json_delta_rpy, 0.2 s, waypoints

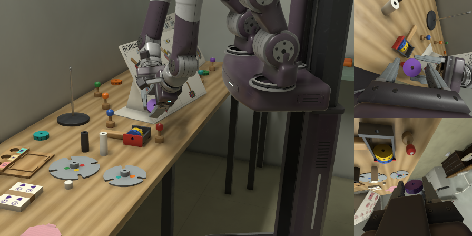R 385 44 139, -5 69 -72, -100 2 10, 49. L 391 75 153, 32 -63 -71, 5 -73 68, 68. Base. Camera 461 1453 643, -10 -93 -36, -100 9 2

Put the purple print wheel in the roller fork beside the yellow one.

{"right": {"position": {"x": 3.2, "y": -8.8, "z": -0.9}, "rotation": {"roll": -2.4, "pitch": 0.3, "yaw": -1.0}, "grip": 0.48}, "left": {"position": {"x": -5.6, "y": 16.1, "z": 14.4}}, "base": {"forward": 0.1, "left": -0.1, "turn_left": 0.0}}
